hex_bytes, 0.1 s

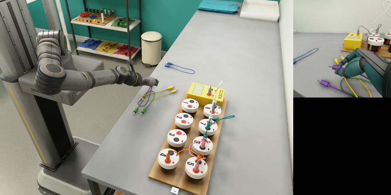R 30 671 942, 28 65 70, 93 -1 -37, 2, tips 13 30 105, 14 50 106, 6 38 54. Base. Camera 730, -1 63 78, 100 1 0

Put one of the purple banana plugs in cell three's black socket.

7E47C06DC8507CC7A7FFF8018127F5800800800800800800800800800
